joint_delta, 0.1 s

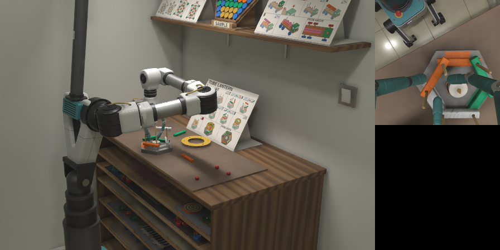R joints 105 26 -85 113 -81 95 -118, 402 11 86, 1 0 -100, 90 44 1, 37, tips 0 -26 199, 20 12 199, -21 12 199. Torso joints 246. Base. Camera -832 -1754 863, 60 73 -32, 77 -64 0

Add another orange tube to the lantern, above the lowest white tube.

R543520526480553535495501t500500500i501500500m499500501 B500500500
